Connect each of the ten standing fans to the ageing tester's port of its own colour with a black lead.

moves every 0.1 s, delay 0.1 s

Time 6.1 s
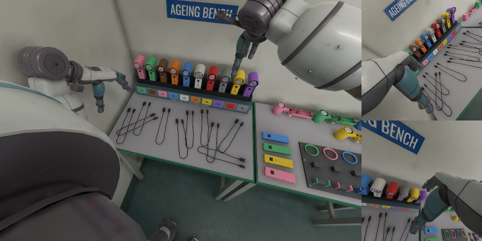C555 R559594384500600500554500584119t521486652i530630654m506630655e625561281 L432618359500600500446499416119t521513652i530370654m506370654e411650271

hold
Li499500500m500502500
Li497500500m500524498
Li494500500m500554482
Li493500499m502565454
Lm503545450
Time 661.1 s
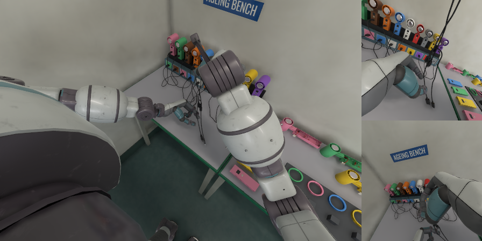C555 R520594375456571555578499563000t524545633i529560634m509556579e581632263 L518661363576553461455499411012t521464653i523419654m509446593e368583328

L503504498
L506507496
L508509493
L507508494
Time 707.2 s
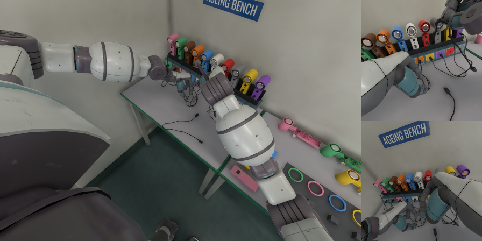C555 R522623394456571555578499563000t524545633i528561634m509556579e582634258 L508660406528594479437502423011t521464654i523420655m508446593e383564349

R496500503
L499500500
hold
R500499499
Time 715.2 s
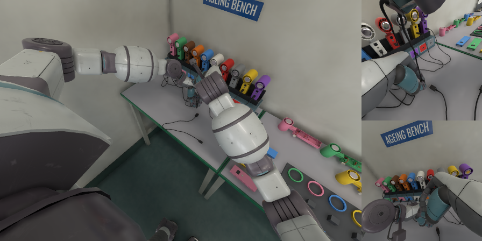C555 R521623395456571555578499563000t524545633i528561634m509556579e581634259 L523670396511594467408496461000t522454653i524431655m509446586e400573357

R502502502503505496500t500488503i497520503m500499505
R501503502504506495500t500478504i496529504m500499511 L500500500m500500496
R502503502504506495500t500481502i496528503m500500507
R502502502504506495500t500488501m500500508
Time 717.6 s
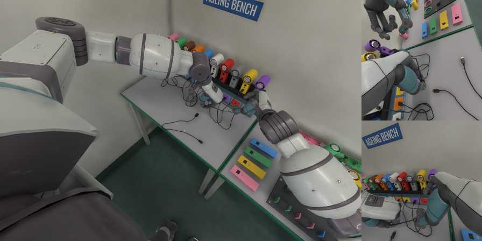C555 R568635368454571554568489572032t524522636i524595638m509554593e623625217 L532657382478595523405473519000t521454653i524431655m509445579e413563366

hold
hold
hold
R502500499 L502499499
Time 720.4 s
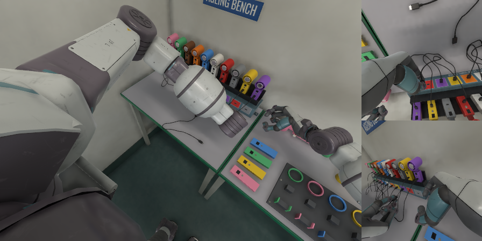C556 R598651357437571531544499590021t524529633i525586635m509554593e647595205 L567664380536519591494403522000t521454653i524431655m509445579e466564371

L518523529
L514516521
L511508514
L506503508
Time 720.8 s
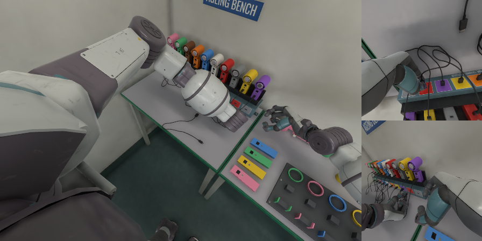C556 R598652357437571531544499590021t524529633i525586635m509554593e647595205 L574673390536519591494403523000t521454653i524431655m509445579e472568370

hold
hold
hold
hold
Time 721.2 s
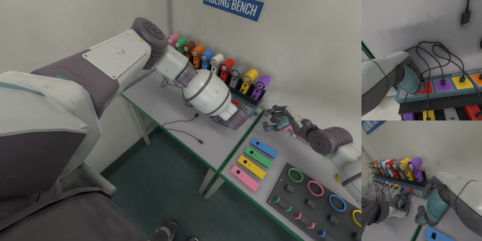C555 R598651357437571532544499590021t524529633i525586635m509554593e648595205 L575674392536520591494403523000t521454653i524431655m509445579e472568370

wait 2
R499500500 L499500501
hold
L499500501
hold
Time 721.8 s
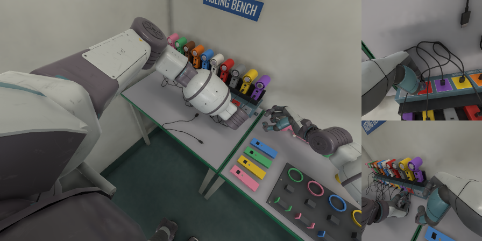C555 R598651357437571531544499590021t524529633i525586635m509554593e647595205 L574674392536520591494403523000t521454653i524431655m509445579e472568370

hold
L501499501499499501500
L503499503499498502500
L504498504
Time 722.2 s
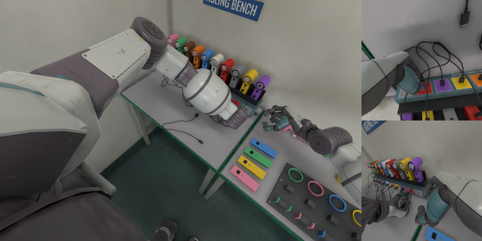C555 R598651357437571531544499590021t524529633i525586635m509554593e648595205 L575674393535521592495403524000t521454653i524431655m509445579e473567370

L504500503500498501500
L503500502
L503500502
L502500503
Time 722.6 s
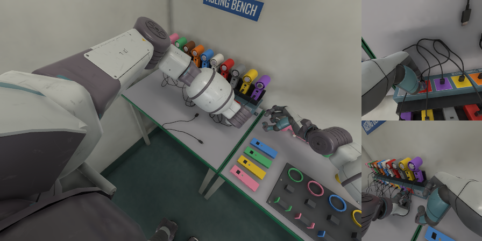C555 R598652357437571531544499590021t524529633i525586635m509554593e647595205 L576674394533521592495403524000t521454653i524431655m509445579e474567369

L502500503
L502500502
L502499503
R500500501 L503499504
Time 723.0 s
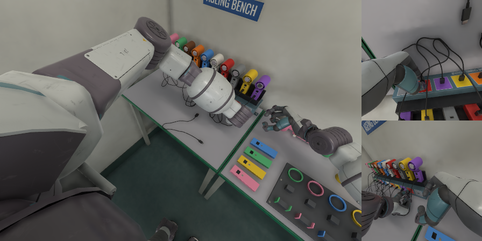C555 R598651357437571532544499590021t524529633i525586635m509554593e648595206 L576674394533521592495403524000t521454653i524431655m509445579e475567370

hold
L502500503
hold
hold
R500501500 L502501504502501502500t503476491i505524490
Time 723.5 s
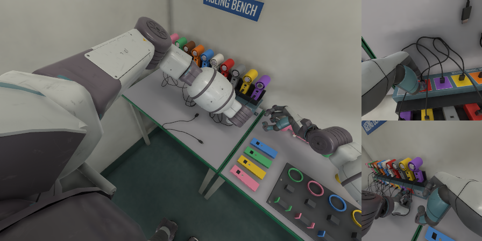C555 R598651357437571532544499590021t524529633i525586635m509554593e648595206 L577673395533521592495403524000t521453653i524431655m509445579e475567369

L502501504503501503500t503472489i505528488
L502501504499500499500i505528487
L502500504495499494500
L502501505499499498500
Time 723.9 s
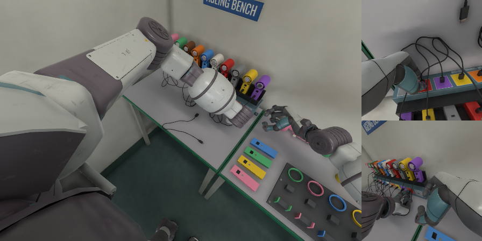C555 R598651357437571532544499590021t524529633i525586635m509554593e647595206 L577674395533522592496403524000t522453653i526431655m509445579e474568370

L502502505504501504500e513498498
L503502505501501502500
L503501505496499496500
L502501506499499499500
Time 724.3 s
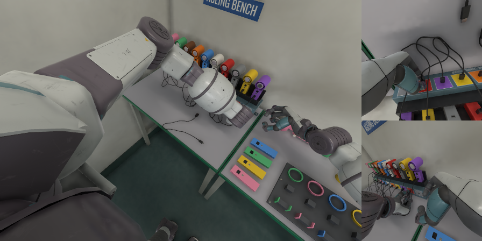C555 R598651357437571532544499590021t524529633i525586635m509554593e647595206 L577674395533522592495403524000t522453653i527432655m509445579e475567370

L502502506504501504500
L502501506501501502500
L503500506496499496500
L502500506499499499500
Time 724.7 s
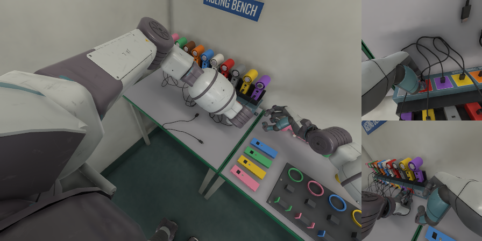C555 R598651357437571532544499590021t524529633i525586635m509554593e647595206 L577674395533522592496403524000t522453653i527431655m509445579e475567370

L502502506505501505500
L502502506504501504500
L503501506499500499500
L502500506
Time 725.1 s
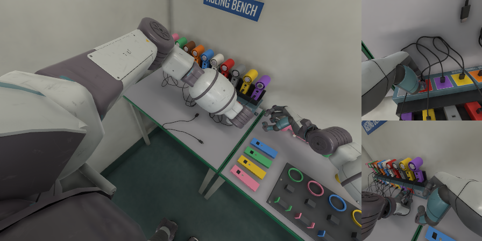C555 R598651357437571532544499590021t524529633i525586635m509554593e647595206 L577674395533520592497403522000t523453653i527431655m509445579e476568369

hold
hold
hold
L502502506502500502500t503467485i504533483
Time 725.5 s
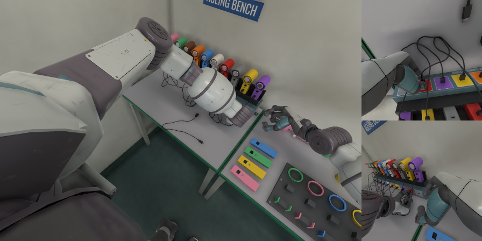C555 R598651357437571532544499590021t524529633i525586635m509554593e648595206 L577674395533521592496403524000t523453653i527431655m509445579e476567369

L501503507504500504500t504462481i506538479
L502503507499500499500t504461481
L502501507494499493500i507539479
L502501507498500498500
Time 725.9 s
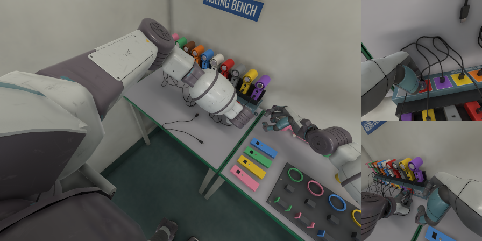C555 R598651357437571532544499590021t524529633i525586635m509554593e647595206 L577674396533521592496403524000t522453653i525431655m509445579e474568370

L503503507504501505500e515497498
L505502506501500502500
L505501506495499495500
L504501507498500499500
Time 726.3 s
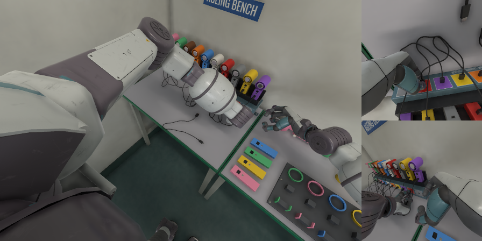C555 R598651357437571532544499590021t524529633i525586635m509554593e647595206 L577674396533521592495403524000t522452653i525431655m509445579e475567370

L503502507505501506500
L504502506501501502500
L504501505495499494500
L502501506498500498500
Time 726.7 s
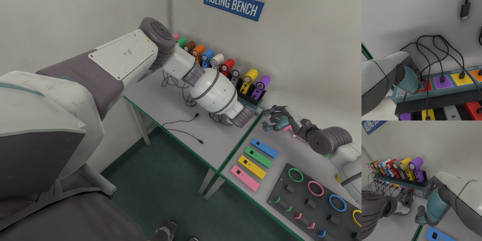C555 R598651357437571532544499590021t524529633i525586635m509554593e647595206 L578674396533521592495403524000t521452653i525431655m509445579e475567370

L502502506505501506500
L503502506502500502500
L503501506495499495500
L503501506498500498500
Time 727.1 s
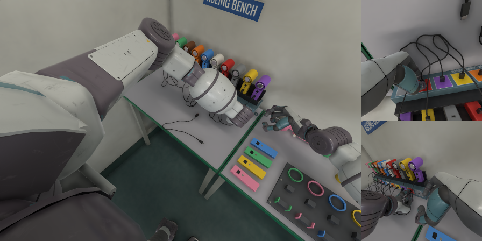C555 R598651357437571532544499590021t524529633i525586635m509554593e647595206 L578674396533521592495403524000t521452652i525431655m509445579e475568370

L503502506504501506500
L504502506501500502500e509497498
L505501506495499495500
L504501506499500498500
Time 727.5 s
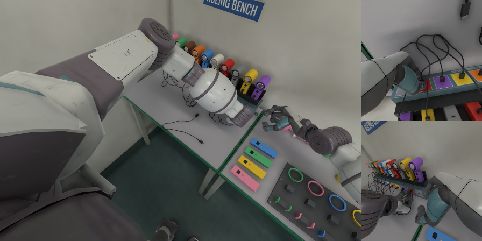C555 R598651357437571532544499590021t524529633i525586635m509554593e647595206 L578674397533522592495403524000t522452652i525431655m509445579e476567370

L504502506505501505500
L505502507501501502500
L505501507495499495500
L504501508498500498500
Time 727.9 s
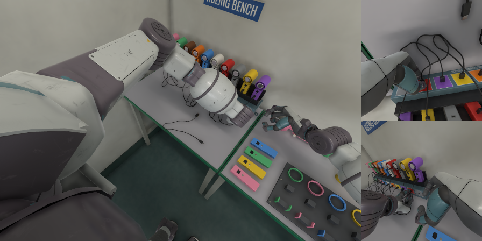C555 R598651357437571532544499590021t524529633i525586635m509554593e648595206 L578674397533522592495403524000t522452652i525431655m509445579e476568370

L504502508505501506500
L505502507504501505500
L505501507499500499500
hold
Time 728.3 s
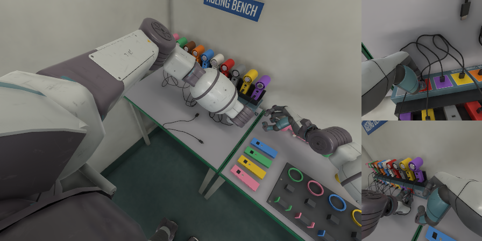C555 R598651357437571532544499590021t524529633i525586635m509554593e648595206 L578674397532521592498403522000t522452652i525431655m509445579e477568370

L504501508499500498500
hold
hold
L503501505
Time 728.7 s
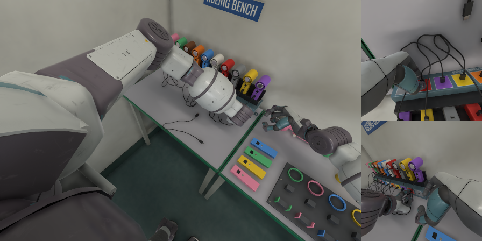C555 R598651357437571532544499590021t524529633i525586635m509554593e648595206 L578674397533521592495403524000t521452652i525431655m509445579e477568370

L502501503
L501501501
L500501499
L499501498
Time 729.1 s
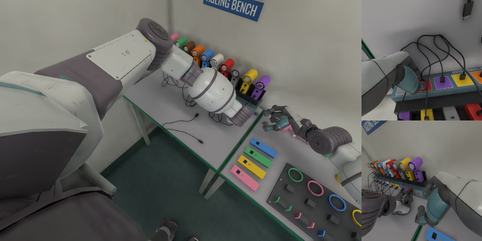C555 R598651357437571532544499590021t524529633i525586635m509554593e648595206 L578674396533521592495403524000t521452652i525431655m509445579e476568369

L498501497
hold
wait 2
L499501498t505466485i507535482
L500501499t504470487i506532485
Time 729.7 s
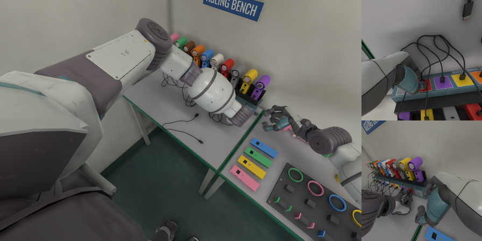C555 R598652357437571531544499590021t524529633i525586635m509554593e647595206 L578674396533521592495403524000t521452653i524431655m509445579e476568369

Lt503479492i504522490m500500502
Lt501497498i501503497m500500505
Lt501510500i499490499m500503510
Lt501512501i499489500m500501511
Lt500512501i498488501m500500509
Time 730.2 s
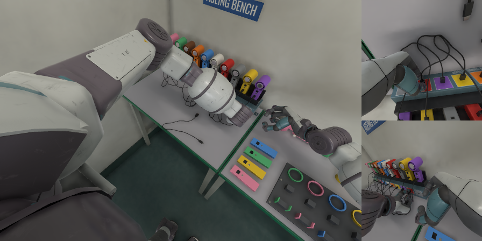C555 R598652357437571531544499590021t524529633i525586635m509554593e647595206 L578675396533521592495403524005t522460653i524423654m509447589e476568369

Lt500505501i499496501m499498506
Lt500501500m499499504
Rt500502500i500499500 L500499499t500499500m500499503e502496501
Rt500505500i500495500 L498495490m500499501
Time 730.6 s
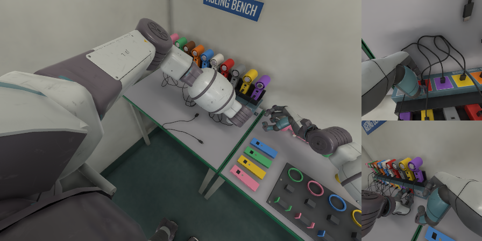C555 R598652357437571532544499590020t524530633i525586635m509554593e647595206 L577674395533521592495403524013t522465653i523419655m508446595e476568369

Rt500508500 L496489479
Rt500503500i500495500 L491478469
Rt500501500i500495500 L486468464m500500498
Rt500501500 L480458463m500501498e485476507
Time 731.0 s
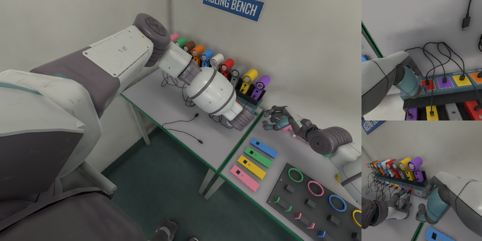C555 R598651357436571532544499590011t524535633i526580635m509554593e647595205 L574666384533521592495403524012t522464653i523419655m508445595e473564371

Rt500502500i500497500 L476452465499499500500m500501498e481472508
Rt500503500 L470451470497494497500e474475508
Rt500499500 L467455474494488493500e468483506
Rt500501499i500497499m500500499 L467465484490480488500e463494504
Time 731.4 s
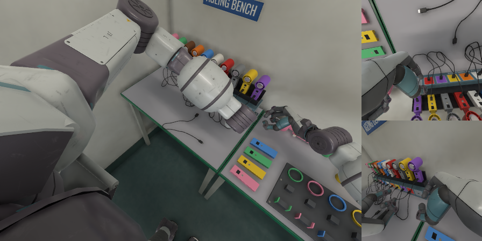C555 R598652357436570531544499590008t524537633i526577635m509554593e647595206 L562647371528524593489405528012t522464653i523419655m508446593e462554374

Rt500501500i500499500 L470475493486474483500e458501502
Rt500501500i500499500 L471486499483470481500
Rt500502500i500501500 L472489503483470480500
Ri500501500m500500501 L474489506484470480500
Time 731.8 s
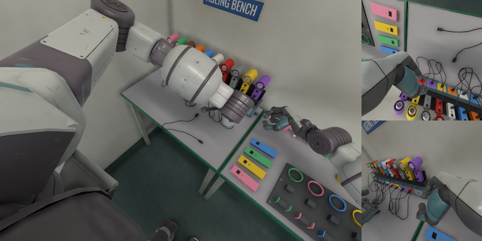C555 R598652357437571532544499590006t524538633i527576635m509554592e647595205 L549640369500541591454419537012t521464653i523419655m508446593e445556373

L473492506483470481500
L474492506483470481500e453504492
L473492507483471481500e451502490
L473492508484471480500e449501488
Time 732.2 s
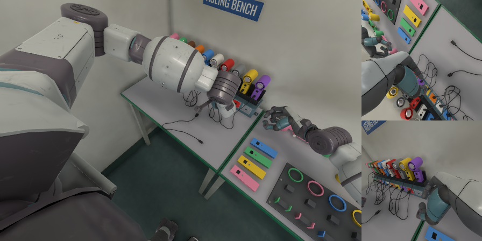C555 R598651357437571532544499590006t524539633i527576635m509554593e647595206 L538637371479564573421444526012t521464653i523419655m508446593e426558370

L472494508484471480500
L472492508484471481500
L471492508483471481500
L470493508483470481500
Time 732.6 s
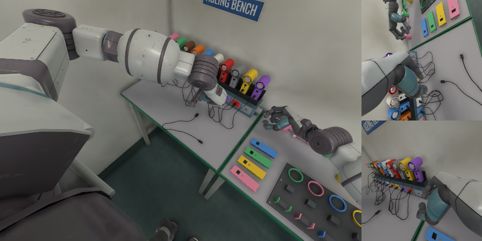C555 R598651357437571532544499590006t524539633i527576635m509554593e647595205 L526635373474585545404472499012t522464653i523419655m508446593e405558363

L469494508483470480500
L469493508483471480500
L468494508483471480500
L468495508484471481500
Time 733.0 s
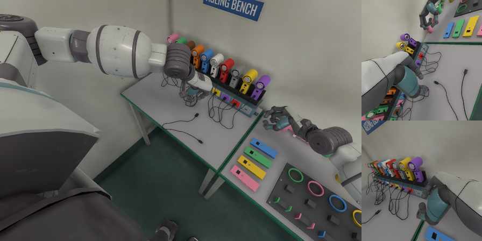C555 R598651357437571532544499590006t524539633i527576635m509554593e647595205 L514633375487598514408494462012t522464653i523419655m508446593e384556352

L468496507484471481500
L469496507484471481500
L469496506484472482500
L473497505486476484500
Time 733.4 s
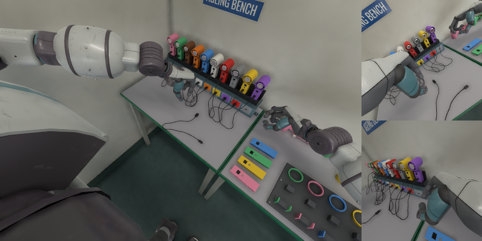C555 R598651357437571532544499590006t524539633i527576635m509554593e647595205 L502631376513599491430503428012t522464653i523419655m508446593e367550338

L478497504489481487500
L485499502492486491500
L490499502495491494500
L496500501497495497500
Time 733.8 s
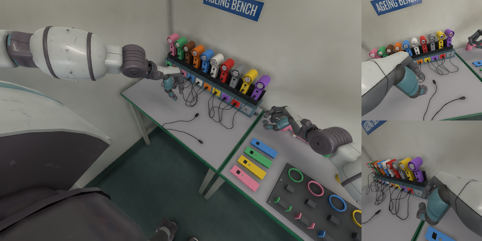C555 R598651357437571532544499590006t524539633i527576635m509554593e647595205 L496630377530594484448502415012t521464653i523419655m508446593e360546331

hold
hold
hold
R488500502499499498500t500498500i499502500 L490503501500501500500
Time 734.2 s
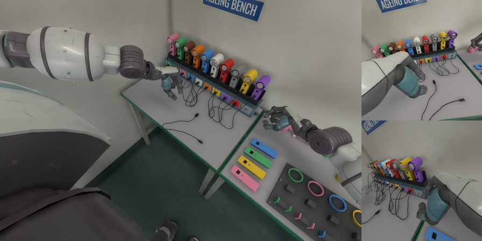C555 R598651357437571531544499590006t524539633i527576635m509554593e647595205 L496630377531594484449502414012t521464653i523419655m508446593e360546331

R475500504499497495500t500496500i499504500 L479506502500502500500
R460500507499495492500 L466510504500503500500
R451500508500493490500e489514522 L459511506500504500500
R441501509499492489500e485517528 L452514507500505500500
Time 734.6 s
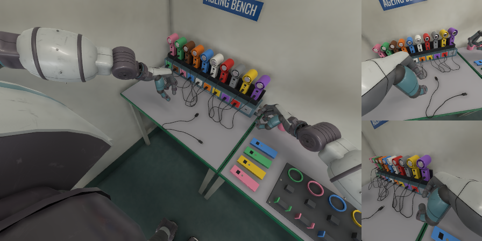C555 R584652359442577527538496593011t524536633i526580635m509554593e644600211 L484633378530594482446501416012t521464653i523419655m508446593e354541324

R437502510499492487500e482518534 L449515507500505499500
R434503511499492487500e479519538 L447516507500505500500e485484476
R434503511499491487500e478517542 L449515507500505500500e488487479
R434503511499491486500e475516544 L456512506500504500500
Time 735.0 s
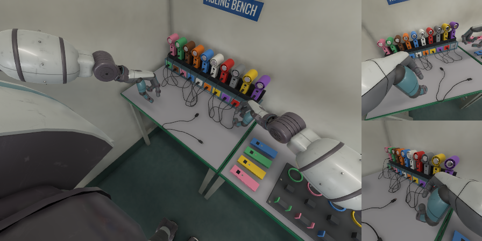C555 R559653363454586520525492596011t524536633i526580635m509554593e636607226 L463639381529594481440502420012t521464653i523419655m508446593e349535315

R434504510499491486500e473514546 L464511505500503500500
R434505510499492487500e470512548 L475507503500503500500
R434506510499492487500e467510549 L484505502
R434508511499491487500e463508550 L492502501
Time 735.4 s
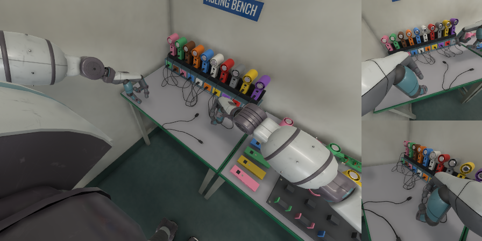C555 R532656366469594514512489599011t524536633i526580635m509554593e624612245 L452643382529594479437502422012t521464653i523419655m508446593e347532311

R434509510500491487500e460506549
R435511510500491487500e457504548
R436514509499492487500e454503546
R438517509499492487500e451503543
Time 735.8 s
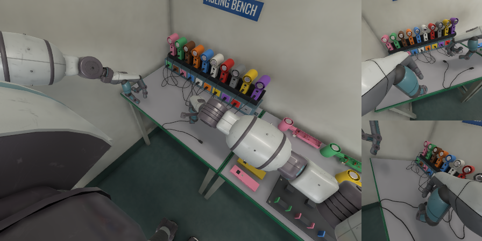C555 R506660370485598510498489599011t524536633i526580635m509554593e606614265 L451643382528594479437502422012t521464653i523419655m508446593e346532311

R441521508499493488500e451503537
R453524507500494491500e459504527
R467524505500495494500
R482522502500497497500
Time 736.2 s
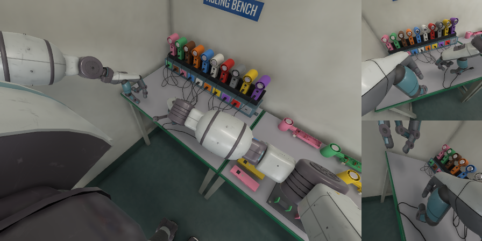C556 R489668372497600509488491599011t524536633i526580635m509554593e592615275 L451643382528594479437502422012t521464653i523419655m508446593e347532310

R492516501
R499509501501500499500
hold
R499500500500500500500
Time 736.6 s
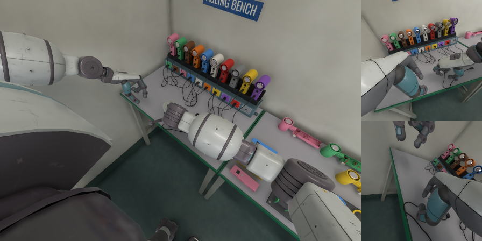C555 R485674373499600509486491599011t524536633i526580635m509554593e586617277 L451643382528594479437502422012t521464653i523419655m508446593e346532311

hold
hold
R501500500
hold
hold
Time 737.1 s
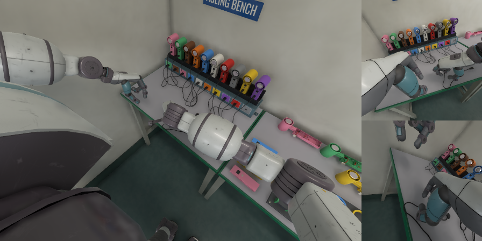C555 R485674373499600509486491599011t524536633i526580635m509554593e586618277 L451643382528594479437502422012t521464653i523419655m508446593e346532311

R500515500
R501528501e495508495
R501530500e495508495
R501519501e497505496
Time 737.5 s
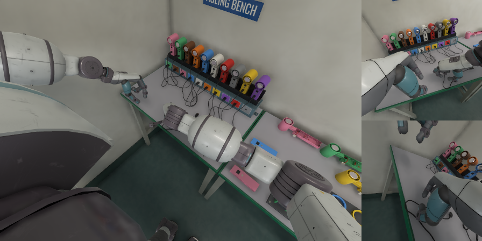C555 R485681373499600509486491599011t524536633i526580635m509554593e584620275 L451643382528594479437502422012t521464653i523419655m508446593e346532311

R499512500e497504497
R500509499
hold
Rt500501501i500499500
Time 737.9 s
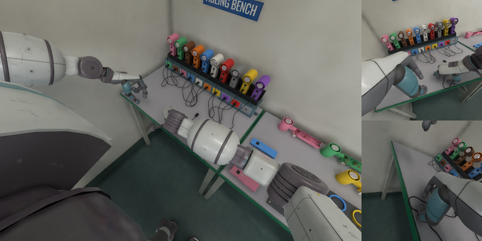C555 R485686373499600509486491599011t524536632i526580635m509554593e584621275 L451643382528594479437502422012t521464653i523419655m508446593e346532311

Rt501504501i501495500
hold
Rt501503501i501495500
Ri500495500
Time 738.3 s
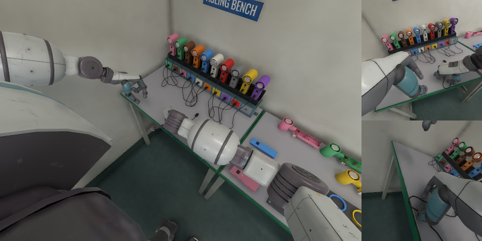C555 R485686373499600508486491599006t524538633i527576635m509554593e584621275 L451643382528594479437502422012t521464653i523419655m508446593e346532311

Rt500503500i500495500
Rt500503500i500495500
Rt500504500i500495500
Ri500495500
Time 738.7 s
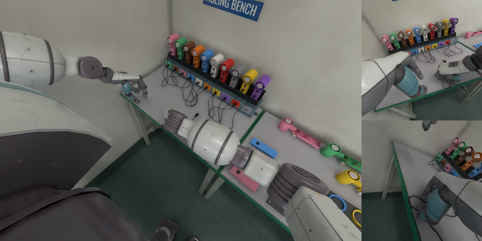C555 R485686373499600508486491599002t524540633i527570635m509554593e584621275 L451643382528594479437502422012t521464653i523419655m508446593e346532311

Rt501504501i501495500
Rt501504501i501495500
R500503500t500504500i501495499
Rt500505500
